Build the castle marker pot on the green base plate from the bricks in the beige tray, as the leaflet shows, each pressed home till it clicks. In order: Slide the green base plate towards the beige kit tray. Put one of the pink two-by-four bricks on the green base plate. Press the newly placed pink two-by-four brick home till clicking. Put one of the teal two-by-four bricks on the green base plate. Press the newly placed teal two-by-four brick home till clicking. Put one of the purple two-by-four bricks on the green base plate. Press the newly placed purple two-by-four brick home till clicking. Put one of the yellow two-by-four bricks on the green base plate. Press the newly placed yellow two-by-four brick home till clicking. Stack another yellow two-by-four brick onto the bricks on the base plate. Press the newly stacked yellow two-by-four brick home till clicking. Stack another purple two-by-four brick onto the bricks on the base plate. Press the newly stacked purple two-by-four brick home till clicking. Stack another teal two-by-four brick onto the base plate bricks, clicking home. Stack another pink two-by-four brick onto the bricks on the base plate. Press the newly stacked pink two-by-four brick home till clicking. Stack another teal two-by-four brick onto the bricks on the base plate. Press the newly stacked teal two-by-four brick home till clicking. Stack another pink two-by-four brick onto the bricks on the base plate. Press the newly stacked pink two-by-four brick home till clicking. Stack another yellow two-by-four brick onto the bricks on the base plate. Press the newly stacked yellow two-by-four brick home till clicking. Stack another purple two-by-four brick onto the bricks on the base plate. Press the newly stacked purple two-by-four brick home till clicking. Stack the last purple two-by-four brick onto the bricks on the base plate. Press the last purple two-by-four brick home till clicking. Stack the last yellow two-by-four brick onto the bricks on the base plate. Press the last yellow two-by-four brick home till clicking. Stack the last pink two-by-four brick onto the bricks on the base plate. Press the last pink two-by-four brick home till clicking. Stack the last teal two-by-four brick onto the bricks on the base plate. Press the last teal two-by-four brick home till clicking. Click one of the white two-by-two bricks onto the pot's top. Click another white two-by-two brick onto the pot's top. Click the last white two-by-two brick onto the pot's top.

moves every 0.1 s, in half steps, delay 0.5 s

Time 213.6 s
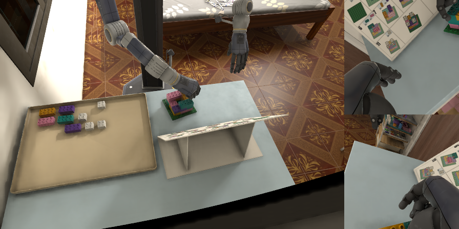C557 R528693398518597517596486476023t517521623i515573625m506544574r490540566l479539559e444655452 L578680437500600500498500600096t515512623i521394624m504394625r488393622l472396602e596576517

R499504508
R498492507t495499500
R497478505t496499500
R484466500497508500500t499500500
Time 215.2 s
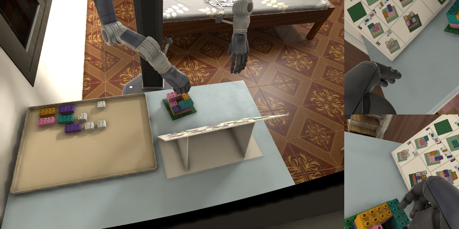C557 R516684396512599508587494451023t515520624i515573625m506544574r490540566l479539559e438660458 L578681437500600501498499600096t515512623i521394624m504394625r488393622l472396602e596576517

R409502472496520508500
R401504468495520507500
R398506468496520508500
R398508468496520508500
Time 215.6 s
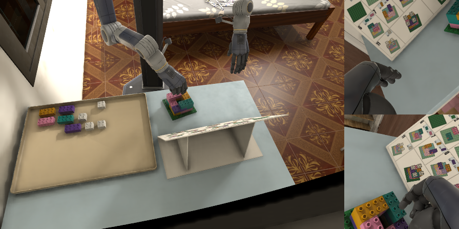C557 R511684394510599506583495444023t515520624i515573625m506544574r490540566l479539559e437661459 L578681437500600500498500600096t515512623i521394624m504394625r488393622l472396602e596576517

R396510467496520508500
R396512467496520508500
R398512468496520508500
R398512468496520508500
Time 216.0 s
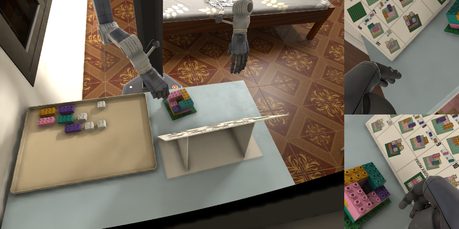C557 R491685388505600502574498432023t515520624i515573625m506544574r490540566l479539559e432663463 L578681437500600500498500600096t515512623i521394624m504394625r488393622l472396602e596576517

R396512467496520508500
R396512467496520508500
R398512468495520507500
R398512468495520507500
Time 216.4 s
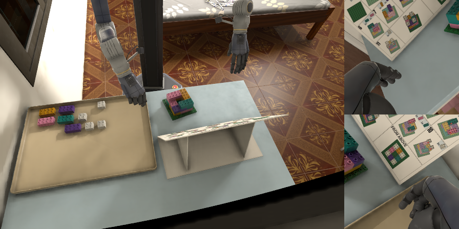C557 R468687381499600500562500422023t515520624i515573625m506544574r490540566l479539559e427665467 L578681437500600500498500600096t515512623i521394624m504394625r488393622l472396602e596576517

R398512468496520508500
R396512467496520508500
R396514467496520508500
R401514468496520508500
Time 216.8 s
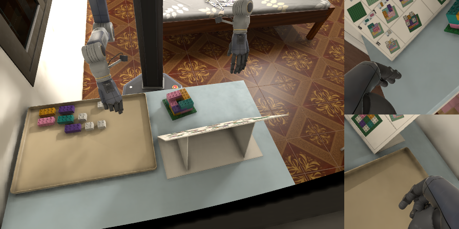C557 R446690373493600498550501413023t515520624i515573625m506544574r490540566l479539559e424665467 L578681437500600500498500600096t515512623i521394624m504394625r488393622l472396602e596576517

R412516472495520507500
R425516476495520507500
R447518484495516507500
R468518490497510505500
